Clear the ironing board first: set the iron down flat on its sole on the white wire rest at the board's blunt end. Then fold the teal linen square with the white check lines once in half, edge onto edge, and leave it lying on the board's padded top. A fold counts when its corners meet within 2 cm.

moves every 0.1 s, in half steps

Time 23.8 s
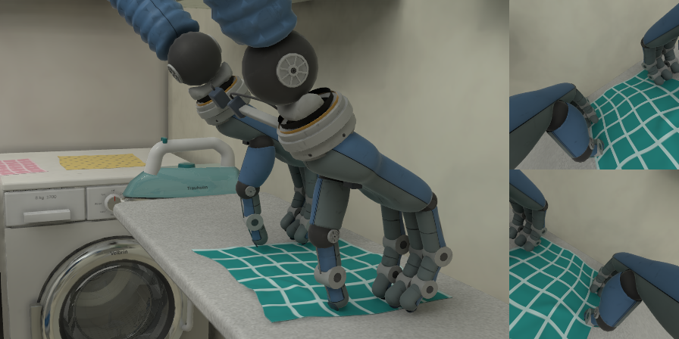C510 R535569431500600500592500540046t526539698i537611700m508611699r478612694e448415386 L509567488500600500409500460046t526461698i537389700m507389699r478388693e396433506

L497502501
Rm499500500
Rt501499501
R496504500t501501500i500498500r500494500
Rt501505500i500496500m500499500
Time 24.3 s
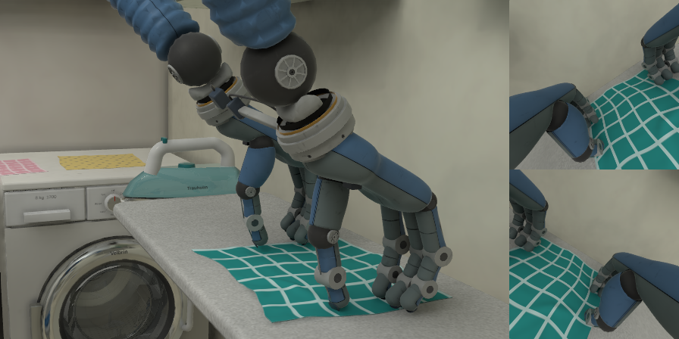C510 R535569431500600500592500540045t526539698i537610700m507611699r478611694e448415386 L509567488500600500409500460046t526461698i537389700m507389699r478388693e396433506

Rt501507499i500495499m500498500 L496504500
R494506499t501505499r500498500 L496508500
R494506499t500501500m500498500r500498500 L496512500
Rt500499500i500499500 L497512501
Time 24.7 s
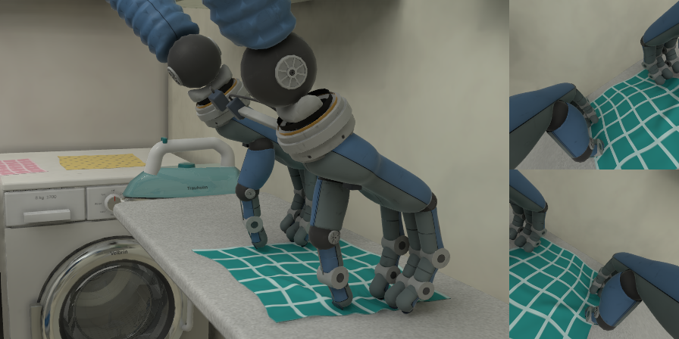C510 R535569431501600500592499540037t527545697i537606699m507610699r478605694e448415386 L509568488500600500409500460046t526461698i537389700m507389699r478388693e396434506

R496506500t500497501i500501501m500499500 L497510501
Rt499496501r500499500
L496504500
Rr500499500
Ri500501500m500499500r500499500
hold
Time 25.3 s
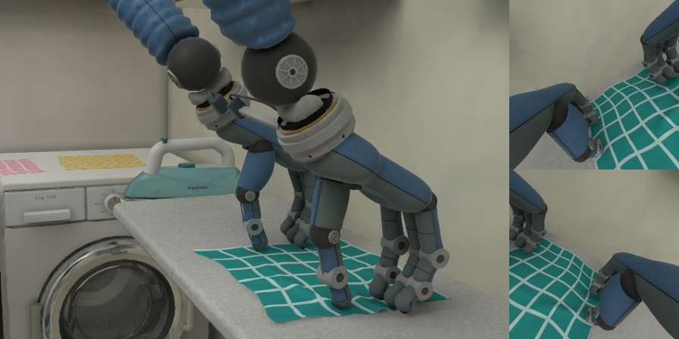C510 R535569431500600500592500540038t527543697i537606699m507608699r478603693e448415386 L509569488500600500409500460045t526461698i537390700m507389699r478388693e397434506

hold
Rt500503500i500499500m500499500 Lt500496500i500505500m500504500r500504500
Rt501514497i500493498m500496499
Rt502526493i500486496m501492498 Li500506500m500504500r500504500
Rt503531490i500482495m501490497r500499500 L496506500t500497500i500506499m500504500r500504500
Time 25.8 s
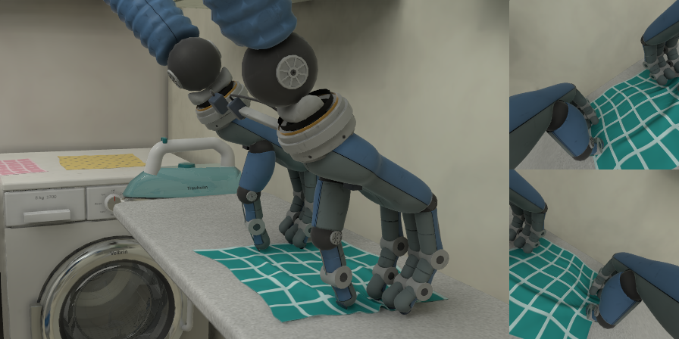C510 R535569431500600500592500540020t528556695i537599697m507605698r478603693e448415386 L510569488501600500409500459038t527457698i537393700m507393699r478392693e397434506

Ri500487497m500492498r500498500 Lt500497500i500506499m500504500r500504500
R496504500t501512496i500492498m500493499r500496500 Lt500497500i500506500m500504500r500504500
Ri499493498r500495500 L496506500t500497500m500504500r500504500
R497504501t501508498i499491498m500496500r500495500 Lt500496500i500504500m500504500r500504500
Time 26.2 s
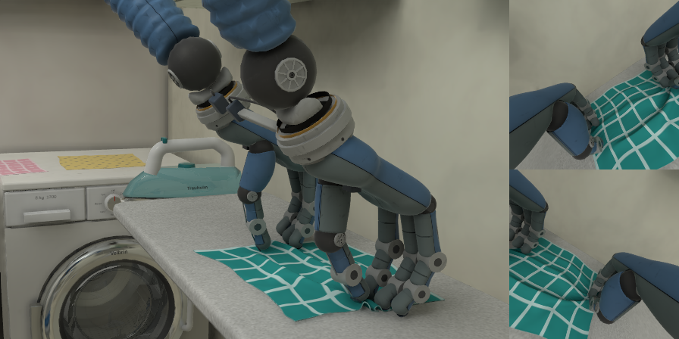C510 R535570431500600500592500540000t529572690i537590696m507596696r478600693e448416386 L509569488500600500409500460031t527455698i537399700m507397699r478396693e397434506

R497506501t501509498i499490498m500496500r500496500 Lt500496500i500506500m500504500r500504500
Rt501511497i500489497m500496499r500496500 Lt500496500m500504500r500504500
Rt502512496i500488496m500495499r500496500 L496508500t500495500i500505500m500504500r500504500
Rt502514495i500487496m500495499r500496500 Lt500496500i500506499m500504500r500504500
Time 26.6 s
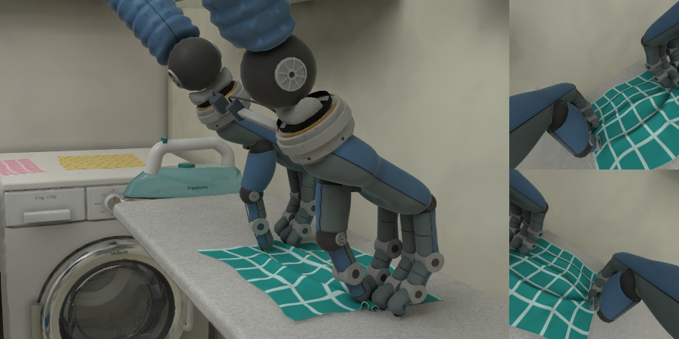C510 R535570431500600500592500540000t528572691i537589697m507590696r478594694e449416386 L510569488501600500409500460021t527451698i537405700m507403699r478402693e397434506

Lt500495500i500507499m500505500r500504500
Rt502514495i500486496r500498500 Lt500495500i500506500m500505500r500504500
R496508500t502515494i499485495m500498500r500498500 Lt500495500i500504500m500505500r500504500
R496506500t502516494m500498500r500498500 L497506501t500494500i500505500m500505500r500504500
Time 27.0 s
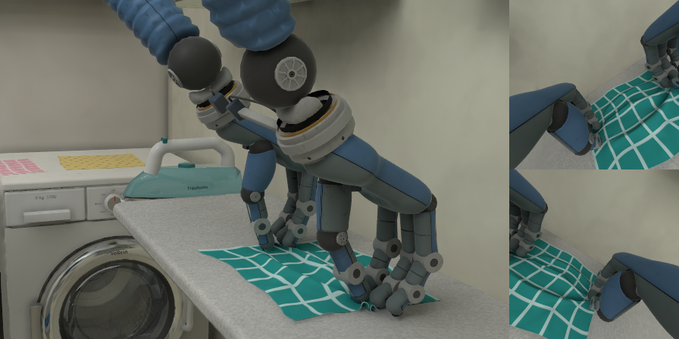C510 R535569431501600500592499540000t528572692i537589698m507587695r478591694e449416386 L509569488500600500409500460012t526448698i537411700m507408699r478406693e397435506

Ri499485495m500498500r500498500 Lt500493500i500506500m500505500r500504500
Rt502517494m500498500r500498500 Lt500492499i500505500m500505500r500504500
Ri500484494m500498500r500498500 Lt500492499i500506500m500505500r500504500
Rt502518493i500483494m500497500r500498500 Lt500492499m500505500r500504500
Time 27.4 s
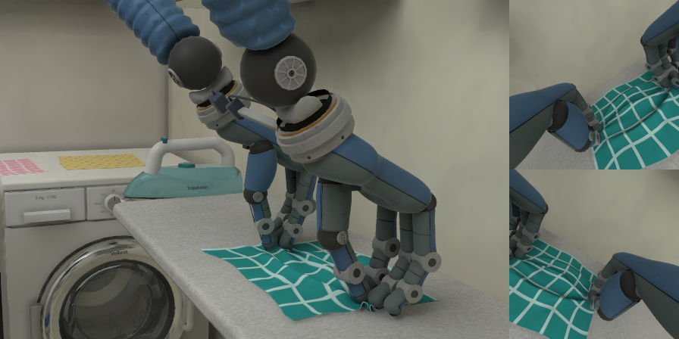C510 R535569431500600500592499540000t528572693i537589698m507585696r478588694e448415386 L509569488500600499409500460000t526441698i537417700m507415700r478412693e397435506

Rr500498500 Lm500505500r500504500
R497506501t502519492m500497499 Lt500494500r500504500
Ri498482493r500498500 Lt500493500r500504500
R495506502m500497499 Lt500492499r500504500
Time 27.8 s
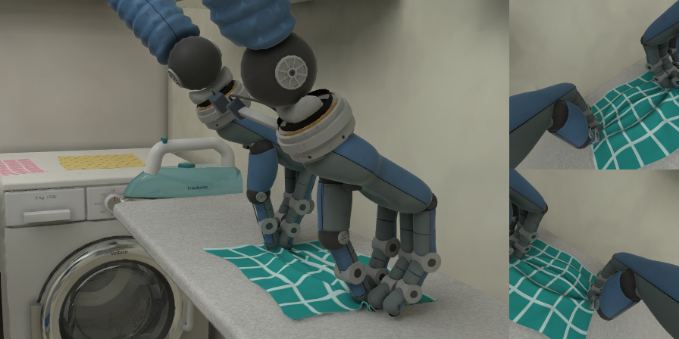C510 R535569431500600500592499540000t528572693i538588699m507584696r478586694e448415386 L510569488500600500409500460000t526439699i537419700m507419700r478416693e397435506

Lt501494498i500503499m500502499
Lt502481493i499510496m500506497
Ri500481493 Lt503469488i499518493m501509496
L496506503t504462484i499522491m501511495
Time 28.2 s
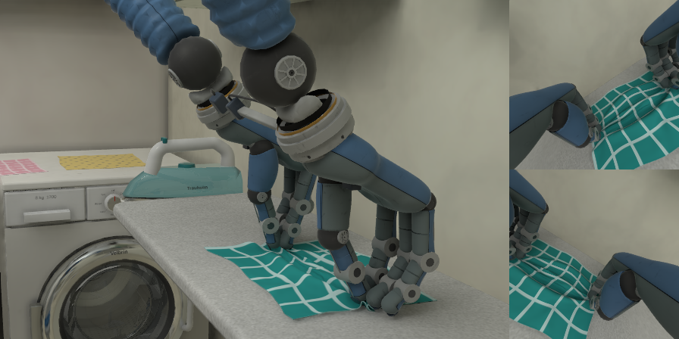C510 R535569431500600500592499540000t527572693i536589699m507583696r478585694e448415386 L510569488500600500409500459000t526435698i537418700m507420699r478419693e397435506

Rt503520492
R496506500
Ri499481493 Li494521491
Rm501497499r500499500 Lm501506496
Rt503521491
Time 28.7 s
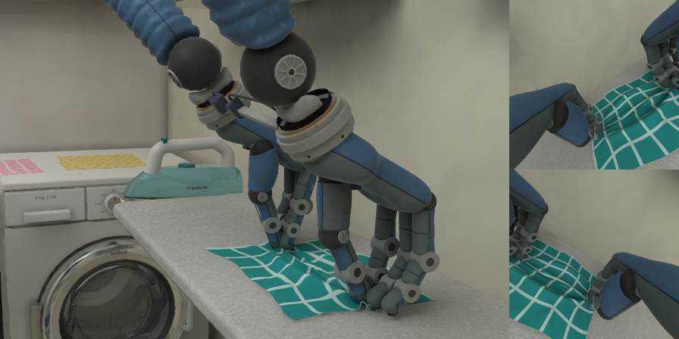C510 R535569431501600500592499540000t527572694i537589699m507583696r478585694e448415386 L510569488500600500409500460000t526431697i541419700m507424698r478420693e397434506

Ri499480492
Rr500499500 L496504500
R492496498 L490494497
R485482494 L483480493
R475464491 L476462489
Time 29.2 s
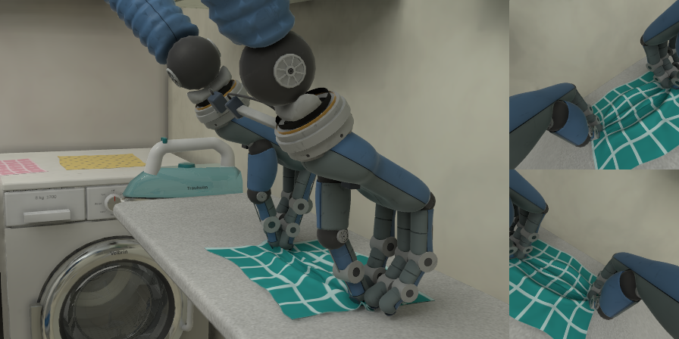C510 R534569431500600500592500540000t527572694i536589700m508582696r478583694e448414386 L509568487500600500409500460000t526431697i540418701m508423698r478420693e396433506

R468446492m500497499 L471446486
R470446493 L470450488
R475458495t499488504i501500500m499505503r500499500 L475460491
R486478497t499493504i501495500m499501503r500497500
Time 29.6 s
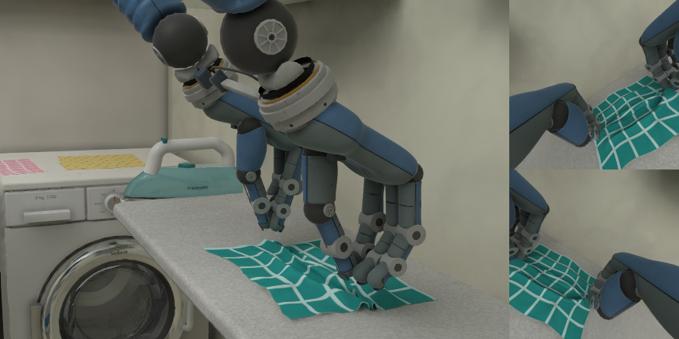C510 R529560429501600500592499540000t527571694i536589700m508583697r478583694e442406384 L504559485501600500409501460000t526431697i540418701m508423698r478420693e393424505

Rm500501503r500501500 L494492499t500503501i497501499m499494501r500496500
Rm500499501 Li497498499m499493501
Rt501509498i500494498m500497499r500503500 Li497499499
Rt503522492i499487495m500494497 Lm500497501
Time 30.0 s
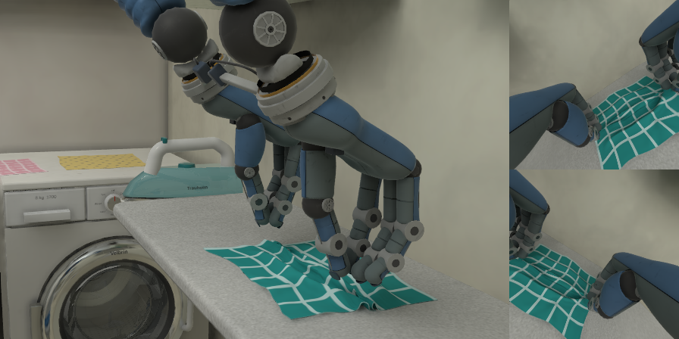C510 R529559429500600500592500540000t526565698i537585700m507583700r478584694e442405384 L504558485500600500409500460000t525433698i538415700m507417699r478416693e392424506

Rt503526490i499484494m501493496 Lt503491497i499507497m501502499
Rt502517494i499488496m501496498 Lt503492497i499506497
Rt502510496i500492497m500499499 L497502501t502495498i500504498m500502499
Rt501502498i500496498m500501500 Lt502497499i500504499m500501500
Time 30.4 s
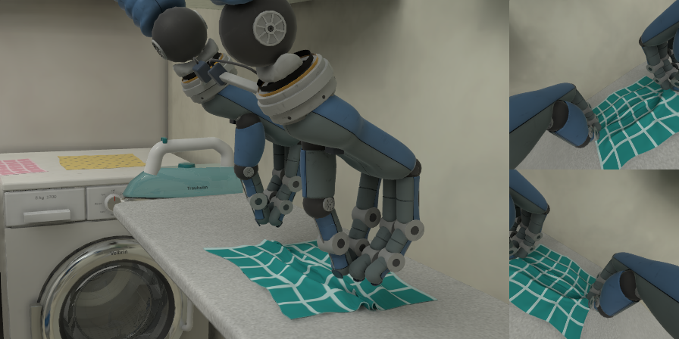C510 R529559429500600500592500540000t526568697i537585700m508581698r478585694e442405384 L504558485500600500409500460000t525432697i537415700m507417699r478416693e392424506

Rt500497500i500499499m499502501 Lt501500500i500502500
Rm500502501 Lm500500501
R500502504t500494501i500505501m500506502r500505500 L498502504t501505500i500496500m500495501r500495501
R505504507t500485501i500515502m500515501r500512500 L503504506t501515501i500486501m500485502r500488500
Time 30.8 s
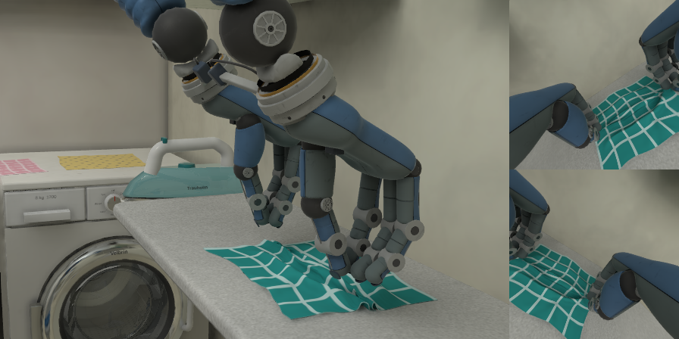C510 R529559429500600500592500540000t526565697i538585700m507583699r478585694e442405384 L504559485500600500409500460000t525434698i537415700m507417699r478416693e392424506

R510506510t500478501i500520501m500515499r500518500 L509506509t501521501i500485500m500479501r500481500
R516508513t500482500i500519500m500515499r500512499 L514510512t501520500i500481500m500482499r500487499
R516510513500498500500i500510499m500512500r500512500 L515514510r500488500
R516512513 L515516510t500505500i500493500
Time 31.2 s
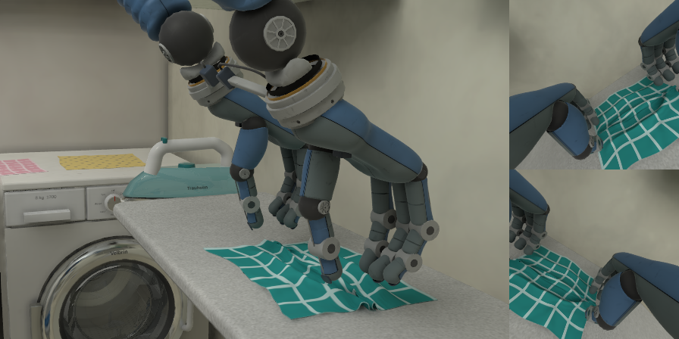C510 R531560431500600500591500540036t526543697i538608700m507603699r478603693e443408385 L507560487500600500409500460036t526457698i537394700m507394699r478397693e393427507

R512516511i500500499 L513518509t500501500
R509520509 L509522509
R505522507t500501501i499499500 L503524506
R500526504 L501526503
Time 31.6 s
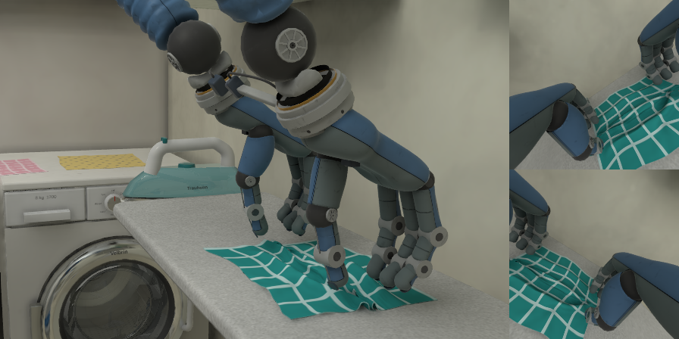C510 R534563432499600500591501541039t526542698i538608700m507607699r478608693e445411386 L509564488500600500409499460039t526458698i537392700m507393699r478392694e395431508

R499524502 L500524500
R497522501 L498522499
R499516502 L497518501
R497512501 L496512503
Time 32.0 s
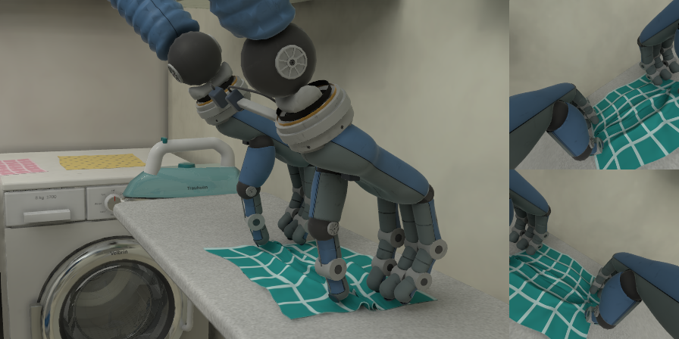C510 R534567433500600500591500541038t526543698i537607700m507607699r478608693e447414387 L509567488500600500409500460039t526458698i537392700m507393699r478392694e396433507

R497506501
hold
hold
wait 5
R497504501 L496502500500498500500
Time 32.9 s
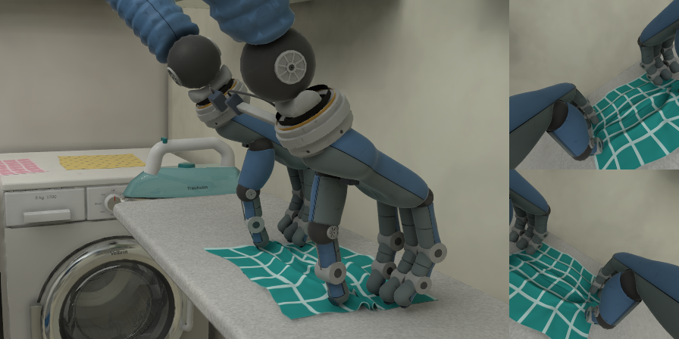C510 R534568433500600500591500541038t526543698i537607700m507607699r478608693e447414387 L509568488500600500409500460039t526458698i537393700m507393699r478392694e396434507

R497510501 L496508500
R497516501 L496510500
R497516501
Rt500506500i500495500m500495500r500495500 Lt500495500i500506499m500504500r500505500
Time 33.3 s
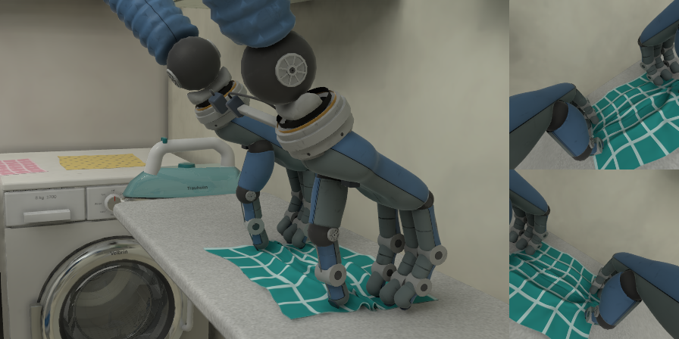C510 R534569433500600500591500541038t526543698i537606700m507607699r478608693e448415387 L509569488500600500409500459039t526458698i537393700m507393699r478392694e397434507

R496512498 L497506501
Rt501503499i500495500m500495500 L497508501t500495500m500504500r500505500
R496510498t501502499i500494500m500495500r500495500 Lt500495500i500504500m500504500r500505500
Ri500494500m500495500 Li500503500m500504500r500505500
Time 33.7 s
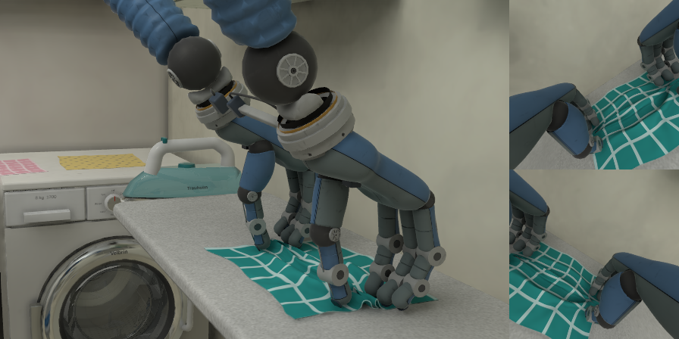C510 R535569433500600500591500541030t526545698i537601700m507600699r478601694e448416387 L509569488500600500409500459029t526454698i537399699m507399699r478399694e397435507

Ri500494500m500495500r500495500 L496508503t500495500i500503501m500504501r500505500
Ri500499499m500495500r500495500 Lt500493499i500504500m500504500r500505500
Rm500495500r500495500 Lt500493499i500505500m500505500r500505500
Rm500495500r500495500 L495506502t500494500i500506500m500505500r500505500
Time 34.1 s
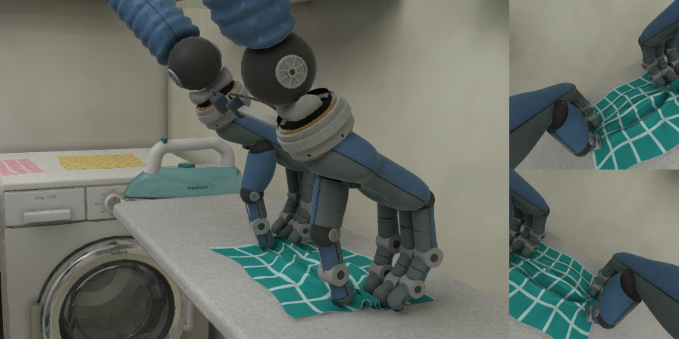C510 R535569433500600500591500541025t527546698i537600700m507594700r478595694e448415386 L509569488500600500409500459019t526448698i537403700m507404699r478406694e397435507

R492510498m500495500r500495500 Lm500505500r500505500
Rm500495500r500495500 L494508499t500496500i499501500m500505500r500505500
Ri500501500m500495500r500495500 Lt500495500m500505500r500505500
Rm500495500r500495500 Lt500494500m500505500r500505500
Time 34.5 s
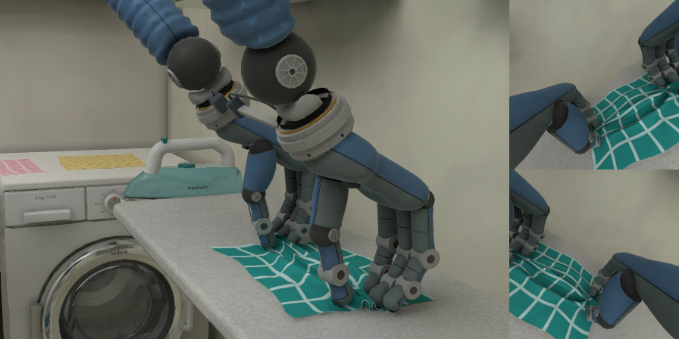C510 R534569433500600500591500541022t527546698i537600700m507588700r478589694e448415387 L509569488500600500409500459012t526445698i537405700m507410700r478411694e397435507

R494510499m500495500r500495500 Lt501494500m500505500r500505500
Rm500495499r500495500 Lt501493500m500505500r500505500
Rm500494499r500495500 Lt501492499m500505500r500505500
Rt501511498i500495499m500497499r500503500 L496508503t501491499m500505500
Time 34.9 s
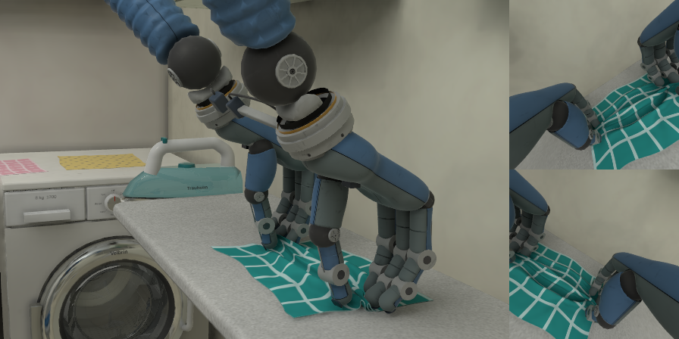C510 R534569433500600500591500541019t527546698i537601699m507583699r478583694e448416387 L509569488500600500409500459005t526441699i537404700m507416700r478417694e397435507

Rt502524494i500488497m501495498 Lt500491499m500504500
Rt503537489i500480494m501492496r500504500 Lt500492499
R494510499m501492496r500499500 Lt500492498i500505499m500503499r500499500
Rt501519493i499489497m500492497r500497500 Lt502478492i500513496m500508496r499500500
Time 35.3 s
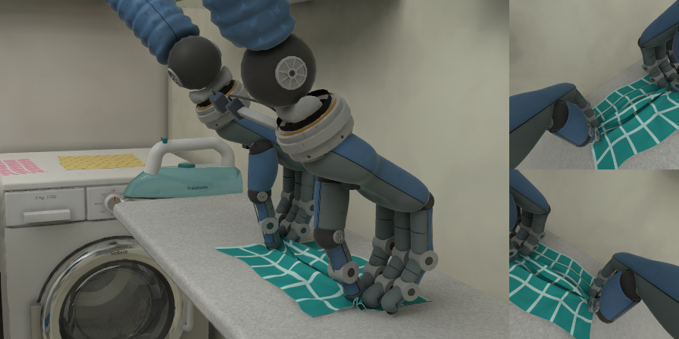C510 R534569433500600500591500541000t529567694i537590697m508580698r478586694e448416387 L509569488500600500409500459000t527436699i537407700m507417701r478419694e397435507

Rt501519492i499488496m500491496r500497500 Lt503466487i500519494m501511495
R494510499i499487496r500497500 Lt504463484i500518493m501513494r500501500
Rt501521492i500486495r500497500
L495508502
hold
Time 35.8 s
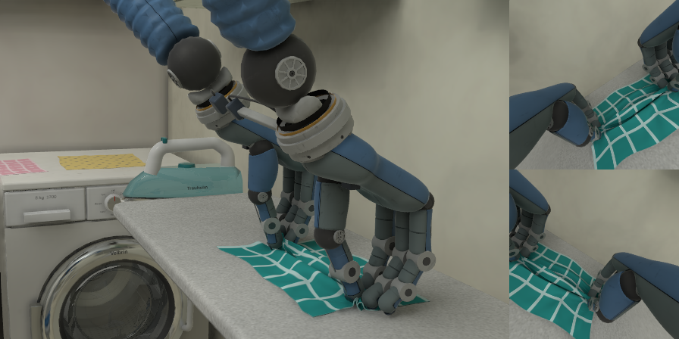C510 R534569433500600500591500541000t529567694i537590698m506578698r478582694e448416387 L509569488500600500409500459000t528434698i538410699m506419700r478420694e397435507

Rt501521492r500499500
Ri499485495
hold
R494510499t501522491
R492508498 L493506501
R487498495 L488496498
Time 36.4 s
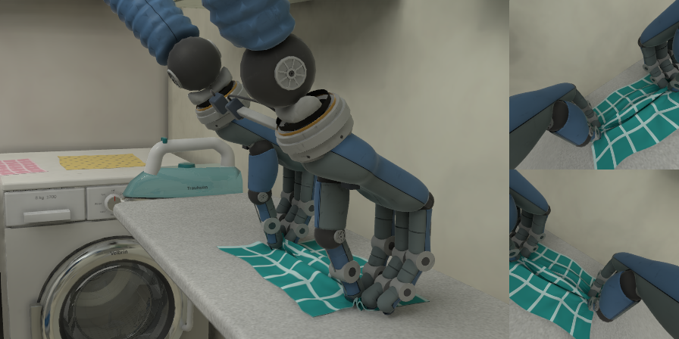C510 R534569433500600500591499541000t529567694i537590698m506578698r478581694e448416387 L509569488500600500409500459000t528434698i538410699m506419700r478420694e397435507

R481482494 L481480494
R473462492i499484494 L475462488
R468444492 L471446486
R470446493 L471450486
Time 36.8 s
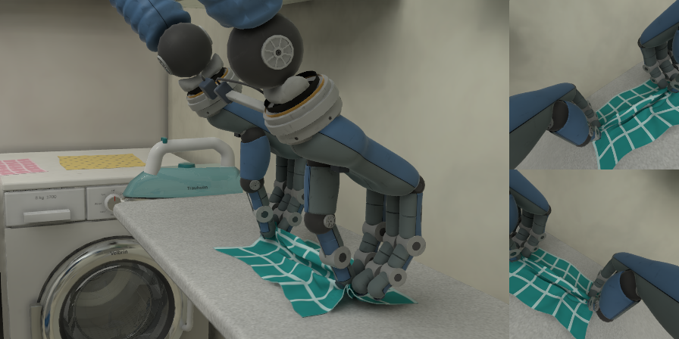C510 R530563431501600500591499541000t529567694i537590698m506578698r478581694e445410386 L505562486501600500409501459000t528434698i538410699m506419700r478420694e394428506

R476460494 L478462490
R488480498 L488480493
hold
R497498501
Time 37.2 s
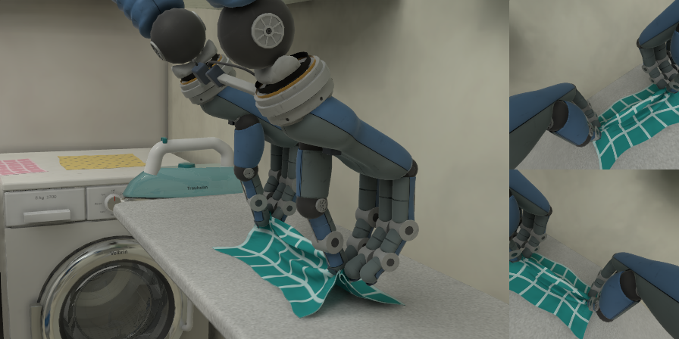C510 R528559431500600500591500541000t529567694i537590698m506578698r478581694e442405385 L504559485500600500409500459000t528434698i538410699m506419700r478420694e392424506

hold
hold
hold
hold
R484486496 L484486496
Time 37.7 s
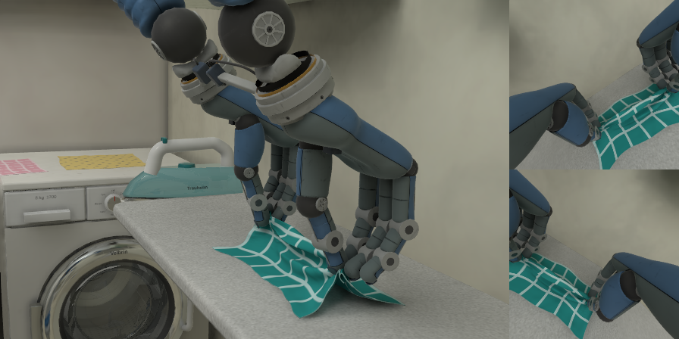C510 R528559431500600500591500541000t529567694i537590698m506578698r478581694e442405385 L504559485500600500409500459000t528434698i538410699m506419700r478420694e392424507

R469468490 L468468487
R450442479 L448442478
R435424473 L436426472
R428416469500500500500 L426418468e453422490
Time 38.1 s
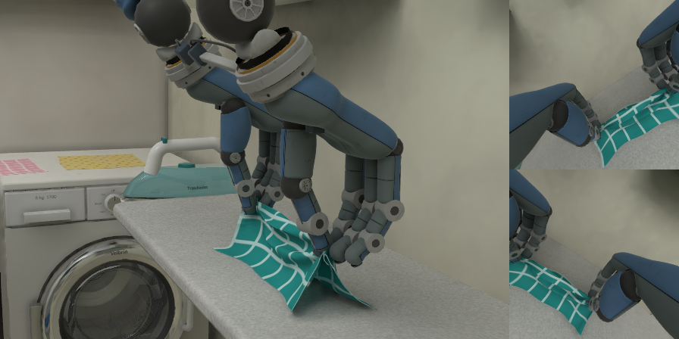C510 R521551428501600500591499541000t529567694i537590698m506578698r478581694e435397382 L497551482501600500409501459000t528434698i538410699m506419700r478420694e387415506

R424420468 L423420467
R416436463 L413436463
R406456460 L406456460
R398486458 L398488453
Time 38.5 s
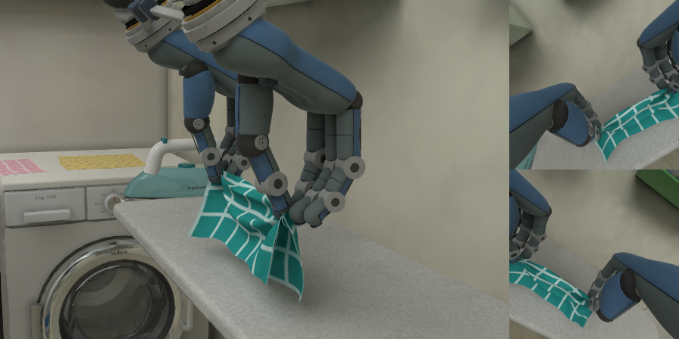C510 R508539421502600501591498541000t529567694i537590698m506578698r478581694e423384376 L483538476502600500409502459000t528433698i538410699m506419700r478420694e377400502

R396514457 L395514454
R398538458 L397538455
R411548463 L412548461
R468548487 L468548487
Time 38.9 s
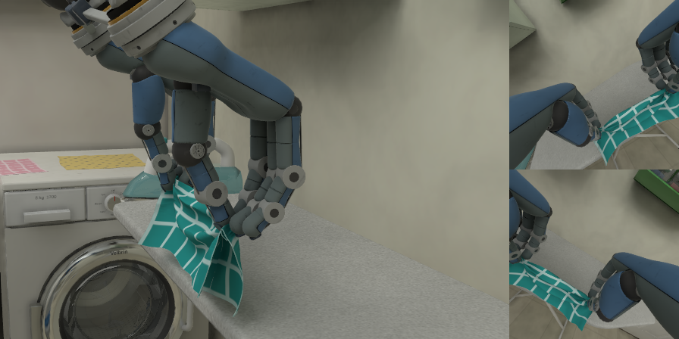C510 R493541415502600501591498541000t529567694i537590698m506578698r478581694e419380372 L468541469502600500409502459000t528434698i538410699m506419700r478420694e373395496

R533542516 L532544517
R584536539 L580538542
R601532549 L600534550
R601528549 L601530549
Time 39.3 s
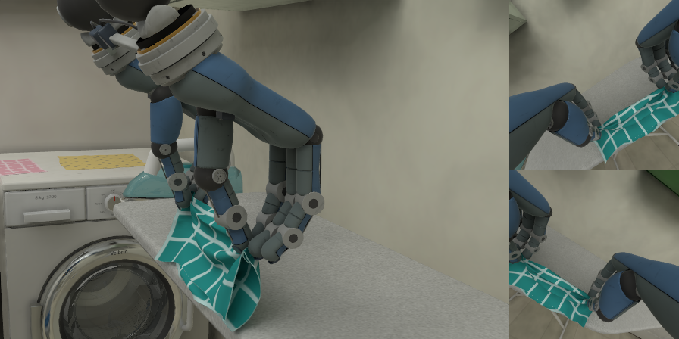C510 R500549418499600500591501541000t529567694i537590698m506578698r478581694e427388376 L476549472499600500409499459000t528434698i538410699m506419700r478420694e380403499

R599530548 L599530548e548570520
R598536547502500496500 L598536547e549576515
R599542545 L599542548e550584516
R597548544 L597550544e549592518
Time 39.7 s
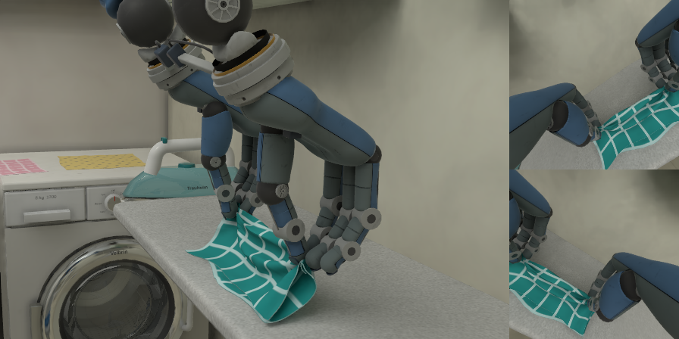C510 R515554425498600500591502541000t529567694i537590698m506578698r478581694e437398381 L491554479498600500409498459000t528434698i538410699m506419700r478420694e388415503

R595552543 L594552545e548598517
R587552541 L589554542e544600515
R577548538 L581550540
R561538531 L563538530
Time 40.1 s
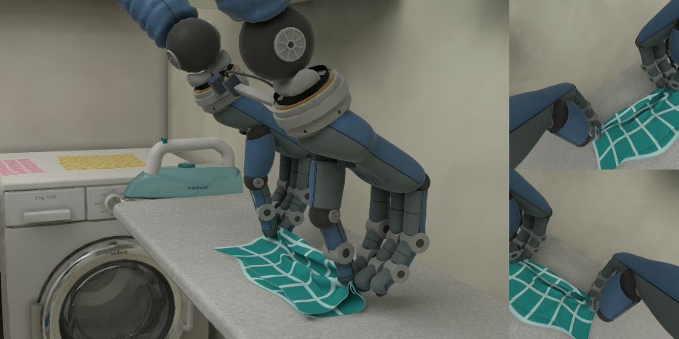C510 R532563432498600500591502541000t529567694i537590698m506578698r478581694e446412386 L507563486497600499409497459000t528434698i538410699m506419700r478420694e395432507

R543526521 L545528522
R523514513 L523514513
L509506505
R501502503
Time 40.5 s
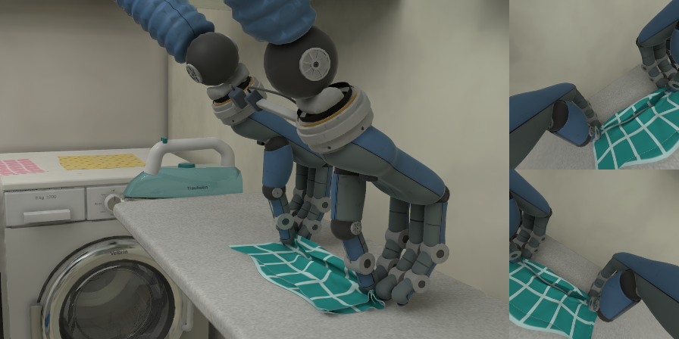C510 R540568436499600500591501541000t529567694i537590698m506578698r478581694e449417388 L515568490499600499409499459000t528434698i538410699m506419700r478420694e398439508

hold
hold
R497500501501500498500 L497502501501500498500
R497500501m502493497 L497500501t502465485m502510494r500499500
